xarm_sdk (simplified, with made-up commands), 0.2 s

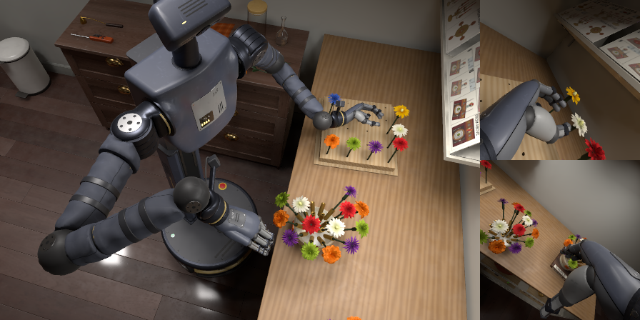R 442 -220 1240, 0 -1 -100, 87 49 0, 96, tips 15 -12 123, 21 106 124, 4 106 125, -13 107 122, -28 104 102. L 466 542 981, 94 30 -16, 31 -95 1, 28, tips 14 -25 125, 24 -68 125, 7 -68 125, -10 -40 66, -21 -39 59. Base. Camera 650 -461 2076, -36 40 -84, 75 66 -1
right.set_servo_cartesian([441.8, -220.3, 1240.3, -179.9, 0.3, 119.6])
right.set_gripper_position(850)
right.move_thumb(15.0, -12.1, 123.1)
right.move_index(21.1, 105.7, 124.2)
right.move_middle(4.0, 106.3, 125.3)
right.move_ring(-12.5, 106.7, 121.6)
right.move_little(-28.1, 104.4, 102.2)
left.set_servo_cartesian([466.0, 541.6, 981.4, 177.5, -80.6, 20.3])
left.set_gripper_position(247)
left.move_thumb(14.4, -25.1, 124.6)
left.move_index(23.6, -68.2, 125.3)
left.move_middle(6.8, -67.9, 125.4)
left.move_ring(-9.6, -40.2, 65.6)
left.move_little(-21.5, -38.9, 59.2)
base.move(0.0, 0.0, 0.0)

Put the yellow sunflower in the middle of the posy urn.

right.set_servo_cartesian([441.9, -220.3, 1240.2, -179.9, 0.3, 119.6])
right.move_thumb(14.9, -12.0, 123.1)
left.set_servo_cartesian([459.2, 583.8, 965.2, 193.3, -80.1, 9.7])
left.set_gripper_position(248)
left.move_thumb(14.6, -24.9, 124.6)
left.move_middle(6.8, -68.0, 125.3)
left.move_ring(-9.7, -40.1, 65.6)
left.move_little(-20.7, -38.8, 59.3)
base.move(0.0, 0.1, 0.0)
